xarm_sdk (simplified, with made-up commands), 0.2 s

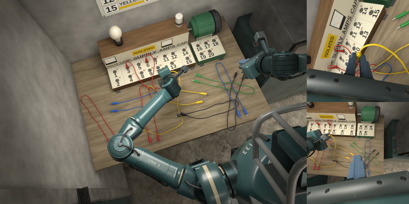R 400 -41 1260, 53 8 -84, 26 -96 8, 0. L 568 194 1009, 66 -11 -75, -75 -22 -63, 11. Base. Camera 80 329 2051, 34 -3 -94, -30 -95 -8
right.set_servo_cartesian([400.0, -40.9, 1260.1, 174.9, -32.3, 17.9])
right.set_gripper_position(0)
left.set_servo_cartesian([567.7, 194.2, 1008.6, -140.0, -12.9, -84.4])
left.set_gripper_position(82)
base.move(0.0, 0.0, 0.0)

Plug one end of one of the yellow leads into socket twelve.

right.set_servo_cartesian([400.0, -41.1, 1259.8, 174.9, -32.3, 17.9])
right.set_gripper_position(1)
left.set_servo_cartesian([581.9, 168.9, 1013.9, -142.7, -31.0, -71.1])
left.set_gripper_position(44)
base.move(0.1, 0.0, 0.0)
